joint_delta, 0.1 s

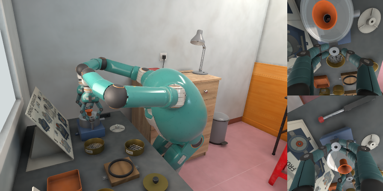R joints 126 57 -79 98 104 -91 -102, 512 -95 912, -1 0 -100, -99 15 1, 18, tips 0 -18 145, 12 17 146, -12 17 146. L joints 123 51 -72 101 -78 94 -108, 485 55 913, 0 0 -100, -100 10 0, 31, tips 0 25 145, 12 -23 146, -12 -23 146. Torso joints 355. Base. Camera 500 985 1348, -30 -90 -33, -95 31 2

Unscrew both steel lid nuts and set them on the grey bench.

R484494527498488481226485t500509496i500492497m500491497 L486498519501490513220499t500500500i500500500m500500500 B500500500
